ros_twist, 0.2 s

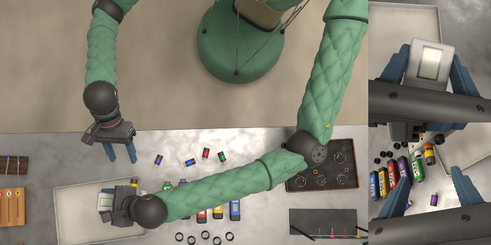R 912 -21 1009, 52 55 -65, 47 -82 -32, 60. L 1057 2 959, 39 -63 -67, -86 -51 -3, 55. Camera 818 131 1918, -10 -7 -99, -56 83 0

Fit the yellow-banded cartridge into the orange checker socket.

right_twist: {linear: {x: 0.000, y: 0.000, z: 0.000}, angular: {x: 0.00, y: 0.00, z: 0.00}}
right_gripper: {position: 0.060}
left_twist: {linear: {x: 0.005, y: -0.001, z: -0.006}, angular: {x: 0.01, y: 0.01, z: 0.00}}
left_gripper: {position: 0.036}
